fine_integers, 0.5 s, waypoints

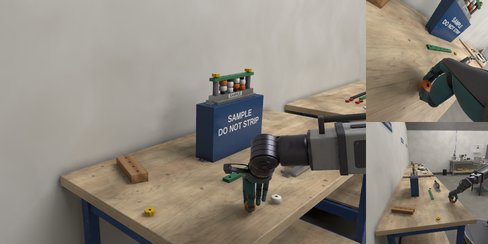R 558 244 28, 1 0 -100, 77 -63 0, 25, tips 15 27 121, 21 67 123, 4 68 123, -13 61 120, -28 63 108. Base. Camera -78 921 526, 79 -55 -27, -58 -82 0
55840,24378,2785,28376,13466,119,2519,1469,2710,12149,2082,6662,12297,437,6796,12259,-1255,6080,11963,-2783,6275,10778,0,0,0

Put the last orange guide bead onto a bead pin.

60267,17432,6718,26470,16910,67,977,1786,4268,11729,2036,5855,12129,461,6476,12173,-1257,6072,11965,-2777,6270,10779,-2,-12,2
